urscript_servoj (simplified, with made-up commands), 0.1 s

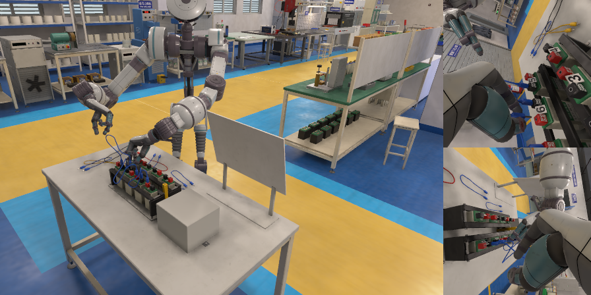R joints 24 42 1 101 78 -69 -88, 698 -384 292, 67 -1 -74, 10 99 8, 8, tips 21 38 153, 23 79 155, 9 54 93. L joints 78 1 -81 35 126 -58 -125, 838 -209 194, 41 -43 -81, 60 79 -11, 0, tips 22 -42 153, 24 -69 155, 9 -55 79. Torso joints 568. Base. Camera 2136 180 920, -90 3 -44, 2 100 3
right: servoj([0.4252, 0.7252, 0.0129, 1.7653, 1.3527, -1.1965, -1.5375])
right: rq_move(238)
right: set_thumb([0.021, 0.038, 0.153])
right: set_index([0.023, 0.079, 0.155])
right: set_middle([0.009, 0.054, 0.093])
left: servoj([1.3532, 0.0154, -1.4078, 0.6162, 2.2028, -1.0118, -2.1821])
left: rq_move(255)
left: set_thumb([0.022, -0.042, 0.153])
left: set_index([0.024, -0.069, 0.155])
left: set_middle([0.009, -0.055, 0.079])
set_torso([0.568])
set_base([0.000, 0.000, 0.0000])

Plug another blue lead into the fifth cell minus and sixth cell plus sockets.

right: set_index([0.023, 0.079, 0.154])
left: servoj([1.3467, 0.0237, -1.4031, 0.6291, 2.2020, -1.0014, -2.1918])
left: set_thumb([0.024, -0.054, 0.149])
left: set_index([0.026, -0.056, 0.150])
set_base([0.000, 0.000, -0.0003])
